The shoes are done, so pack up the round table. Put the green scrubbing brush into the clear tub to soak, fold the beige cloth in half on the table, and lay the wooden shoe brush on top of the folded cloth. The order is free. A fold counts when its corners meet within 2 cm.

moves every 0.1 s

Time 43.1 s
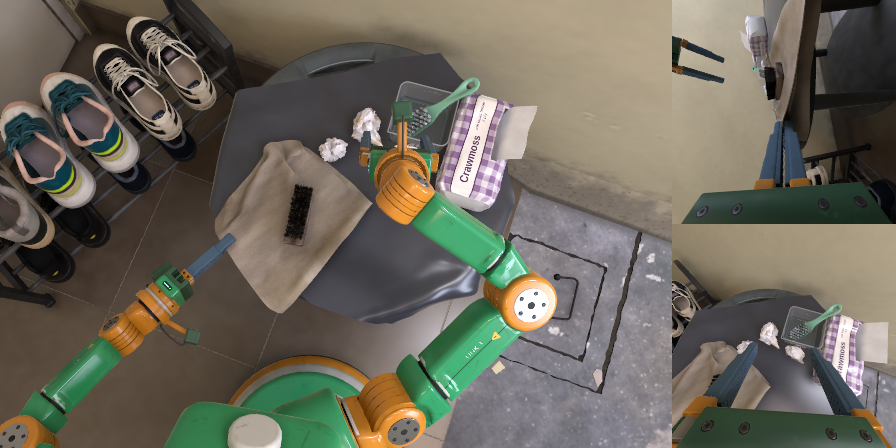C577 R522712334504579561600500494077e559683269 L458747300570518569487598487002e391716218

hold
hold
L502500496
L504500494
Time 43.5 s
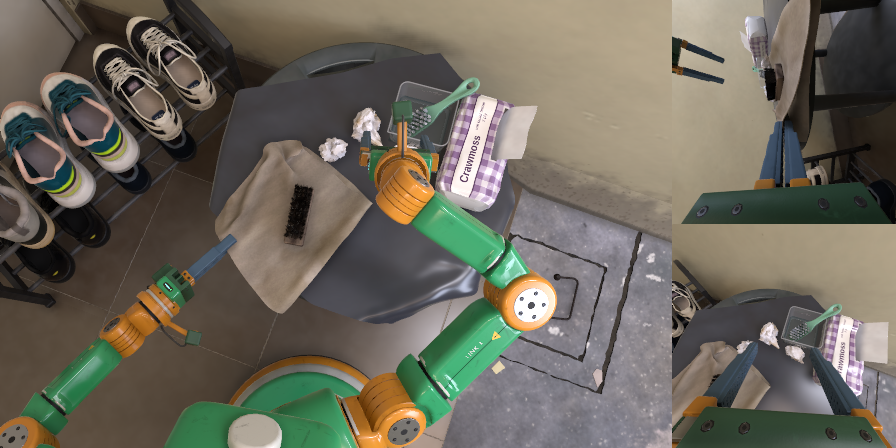C577 R522712334504579561600500494077e559683269 L458747299570518569487598487002e391716218

L506501492
L508502491
L508503491
L507503491
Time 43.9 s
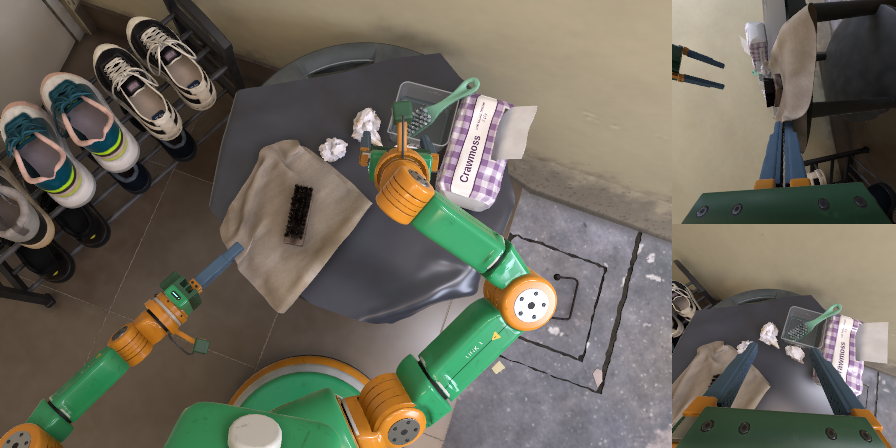C577 R522712334504579561600500494077e559683269 L461748296570518570487598487002e392719215

L505503493
L504503495
L502502497
hold
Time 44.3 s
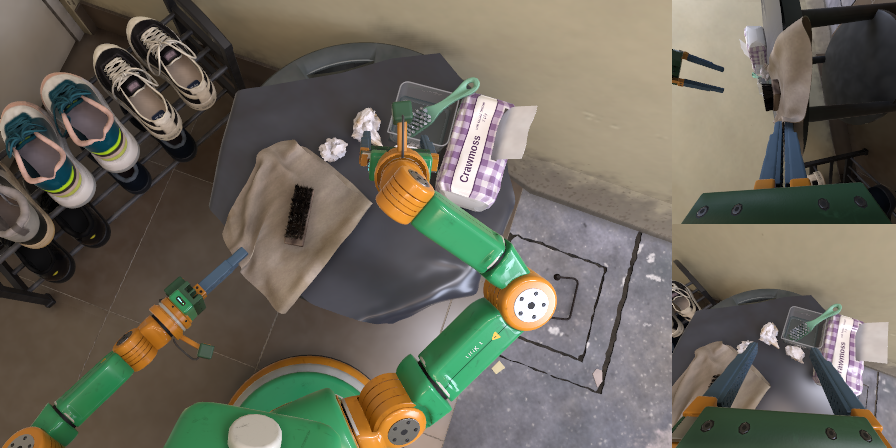C577 R522712334504579561600500494077e559683269 L463749295570518570487598488002e392722214

hold
L502500497
R497501499500501500493 L503499496500500500518
R485508501500504500500 L502498497
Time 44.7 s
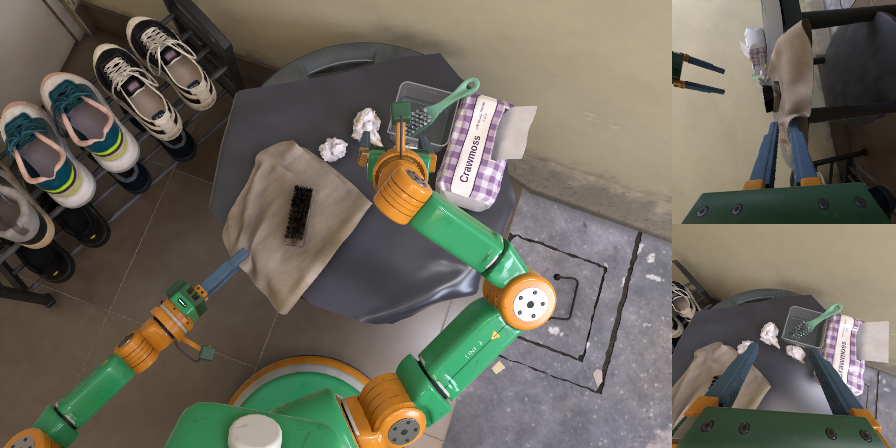C577 R521712334504579561600500493070e559683269 L464749294570518570487598488020e392722213

R472516503498507500490 L500498498
R466521504497508501500e472487519 L499498498
R466521503498508501494 L499498497
R466520503498508501500 L496499495
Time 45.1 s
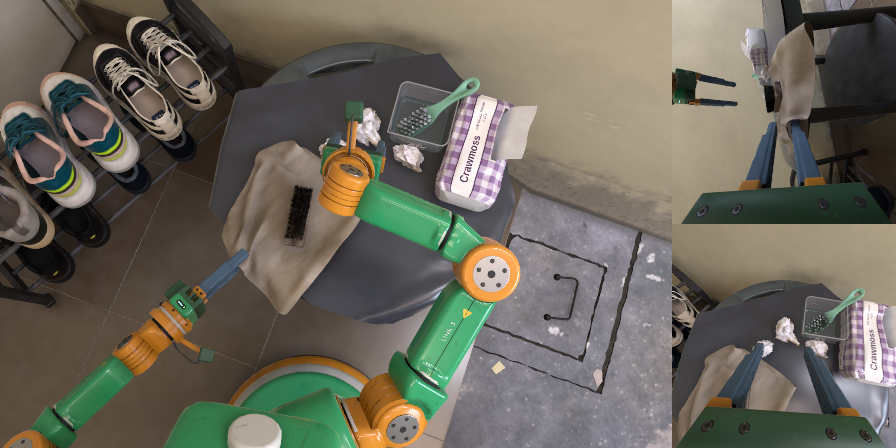C577 R507722335512581557598500481059e548678277 L463748293570518570487598487020e392722213

R465520503497508501494 L493499492500500500504
R465521503497508502500 L489499488
R465521503498508502495 L485498484500500499523
R465521503498508502500 L481494480
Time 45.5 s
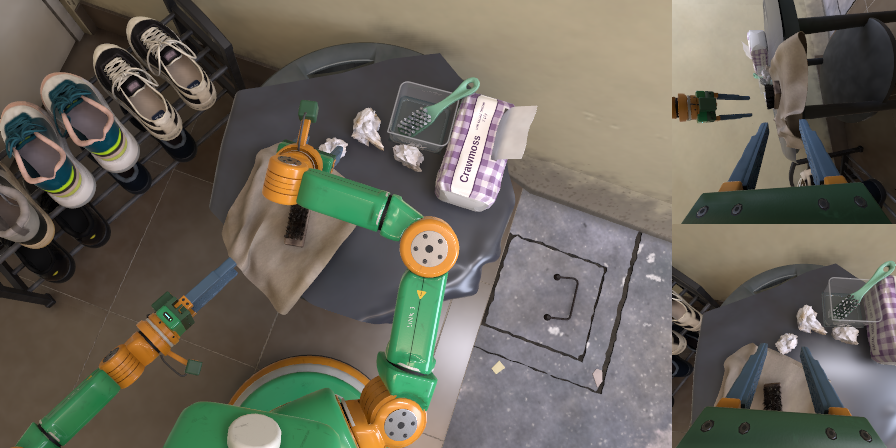C577 R492731337518584551595499468048e530678284 L457748287569518570487598487045e389719207

R465521503498508502494 L478491478500500500516
R465521503498508501500 L478488478
R467519503498507501500 L480487479
R479512501499504502500 L485489484
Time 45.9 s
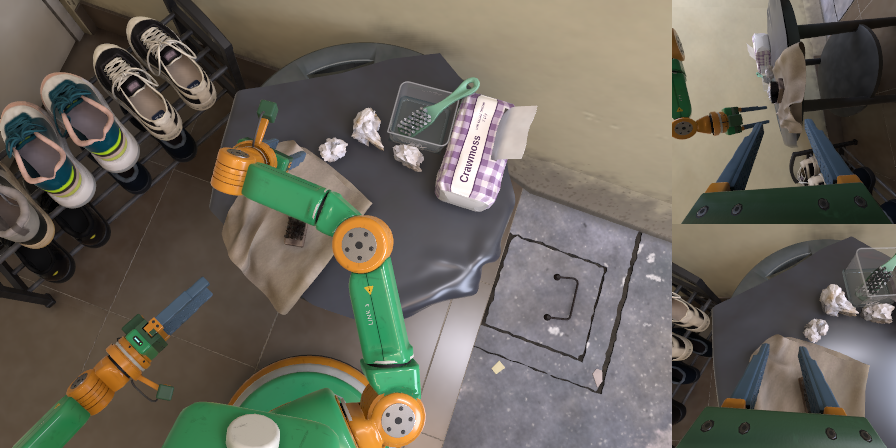C577 R477740338523587545590499457042e510683286 L448743278569519570487598487060e384710197

R493504500 L491492490
L497496495
hold
R501500500500500500500
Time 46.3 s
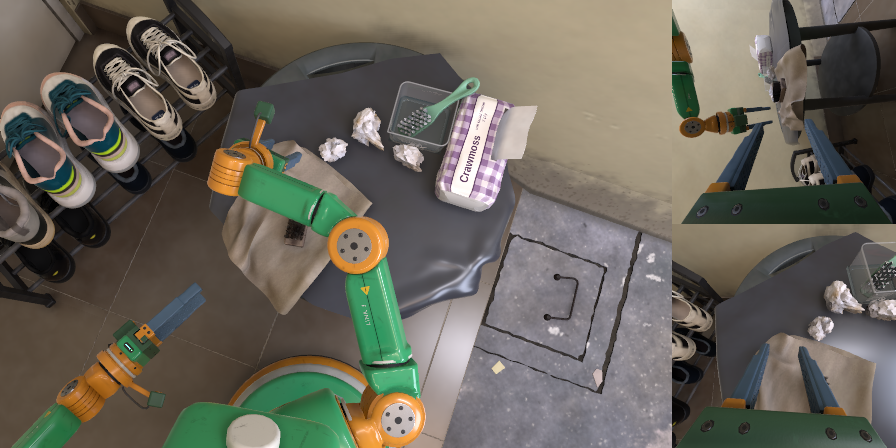C577 R477741338522587545590500457042e509684286 L446741276569518569487598487060e383707194

hold
hold
R503505503500504499496
R506511506499508498494
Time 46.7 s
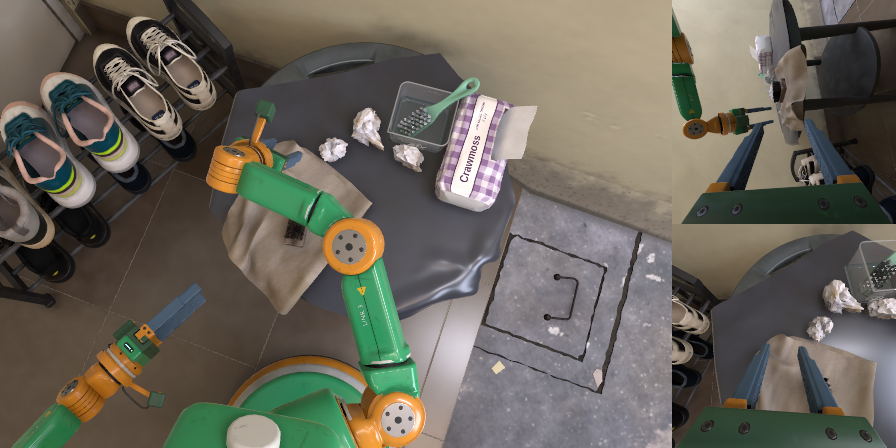C577 R478742339525587544588498453036e507685286 L446741276570518569487598487060e383707194

R507517509498508497500
R508520510498507497500
R507517509
R505511506
